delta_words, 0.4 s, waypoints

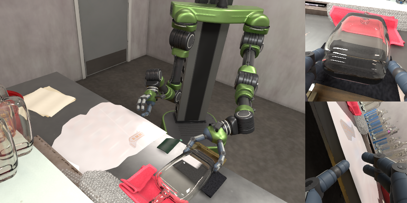R -5 625 865, -33 11 -94, -32 -95 0, 20, tips 0 -20 146, 12 17 147, -12 18 147. L 222 598 559, -55 35 -76, -81 0 59, 103, tips 0 61 146, 12 -58 147, -12 -60 147. Camera 1403, 4 55 84, 100 -7 0

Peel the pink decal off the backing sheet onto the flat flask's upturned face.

R left 14 down 15 away 15 tipaway 2 ccw 6 tipleft 17 open 1t500500500i500500500m500501500 L right 0 close 15t500491501i500505501m500506501
